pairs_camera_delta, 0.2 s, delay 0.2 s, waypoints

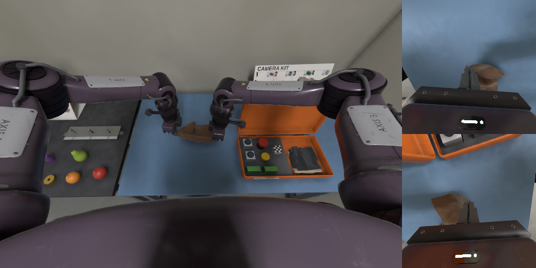R 78 18 705, 0 52 86, -15 85 -51, 2. L -131 -10 721, 0 52 86, 16 -84 51, 2. Base. Head -3 58. Camera 724, 0 -52 -85

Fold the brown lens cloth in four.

R: position x=-20 y=-17 z=-48 rotation rx=+0.1 ry=-5.5 rz=-9.5 grip=-2 | L: position x=-20 y=+17 z=-69 rotation rx=-0.2 ry=-5.6 rz=-9.3 grip=-1 | base forward=+0 left=+0 turn_left=+0.0 | head pan=+0.2 tilt=-1.0
